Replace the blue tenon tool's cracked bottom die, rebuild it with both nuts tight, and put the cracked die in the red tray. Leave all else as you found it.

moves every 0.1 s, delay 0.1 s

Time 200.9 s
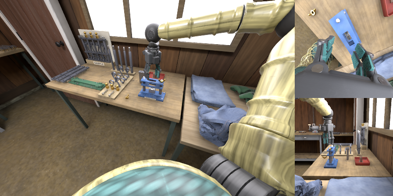C542 R506576389500600500590500543062e615501336 E479542

R443502497501470501500e455497524
R444503497500471501500e455499523
R443502497500471501500e454501522
R444505497500471501500e454504521
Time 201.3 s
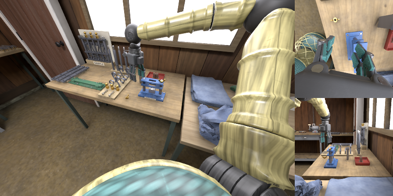C542 R481578388500600500563500578062e595499347 E479542

R452519498500475501500e459509520
R464534498500481501500e468515520
R480547499500489501500e479519518
R492552500501496501500e489520515
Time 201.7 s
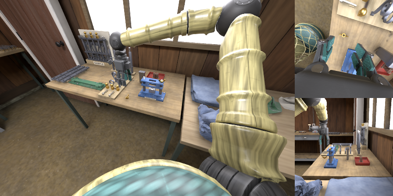C542 R463588387500600500534500594062e577503356 E479542

R499551500501499501500e494519513
R501544500e496516511
R501530500e497511507
R500518499e498507504
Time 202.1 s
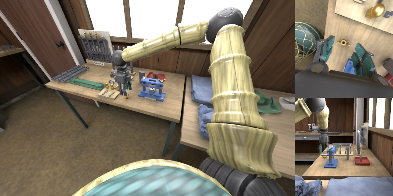C542 R462608387500600500532500595062e573510361 E479542

R500507500
hold
hold
hold
R500507499
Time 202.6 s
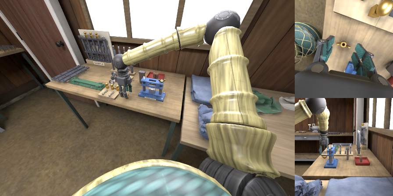C542 R462611387500600500532500595062e572512363 E479542

R500515500
R500518501
R500515501
R500511499e498507504
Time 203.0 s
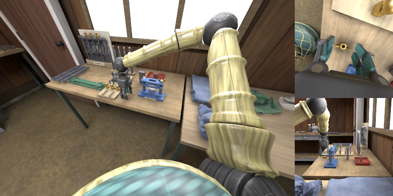C542 R462616387499600500532500595062e571514364 E479542

R500508499500500500460
R500504500500500500460
R500501500500500500460
R500500500500500500472
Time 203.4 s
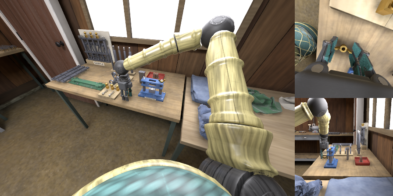C542 R462620387500600500532500595034e571516365 E479542

hold
hold
R500498500
R499487500
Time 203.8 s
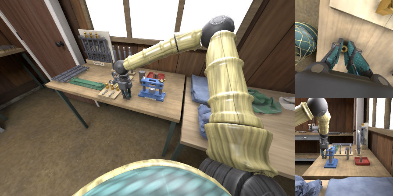C542 R462620387500600500532500595015e571516365 E479542

R499473500
R500458500e507485490
R501449499e509484489
R502445500500499500500e510483488
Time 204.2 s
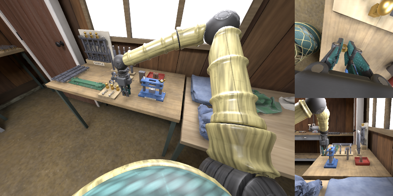C542 R462609387499600500532500595015e573511362 E479542

R505446502500495499500e511484488
R514454506500485499500
R525463511500475500500
R534476514499469500500e534511497
